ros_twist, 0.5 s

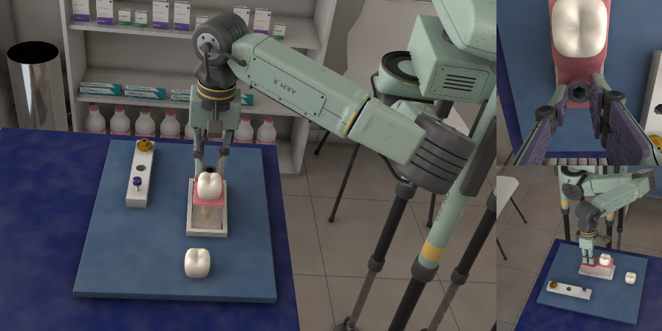R 593 217 101, 0 0 -100, 99 12 0, 24. Camera 524 1002 725, 0 -79 -62, -99 -9 11

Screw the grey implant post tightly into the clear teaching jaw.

twist: {linear: {x: -0.001, y: 0.000, z: -0.001}, angular: {x: 0.00, y: 0.00, z: -2.19}}
gripper: {position: 0.000}
